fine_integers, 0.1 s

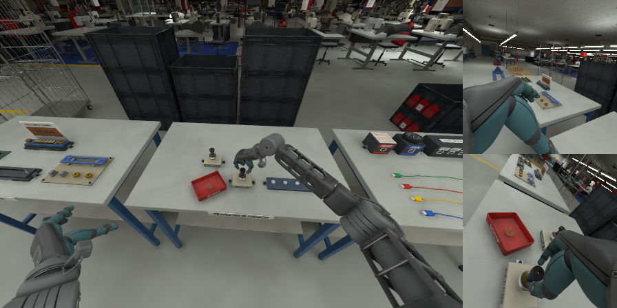R 673 -233 106, 0 0 -100, 76 65 0, 22, tips 15 21 124, 15 72 125, 7 43 74, -10 40 66. L 508 258 290, 71 -19 -68, -51 -81 -30, 96, tips 15 12 123, 21 -106 124, 4 -106 125, -13 -107 122. Base. Head -19 45. Camera 237 -26 690, 67 -23 -71, -32 -95 0
67274,-23287,10644,-13127,-28540,22,2228,1471,2069,12387,1536,7247,12538,657,4346,7365,-979,3998,6580,50848,25810,29045,-26559,9501,-12294,9600,1505,1197,12309,2111,-10564,12424,398,-10618,12530,-1256,-10691,12154,0,0,0,-3300,7852

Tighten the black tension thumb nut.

67302,-23300,10656,-13143,-28536,23,2234,1485,2078,12389,1524,7165,12535,655,4346,7312,-979,3997,6590,50869,25806,29058,-26559,9501,-12297,9600,1503,1195,12310,2112,-10562,12425,398,-10616,12531,-1257,-10692,12153,17,-1,-5,-3284,7863
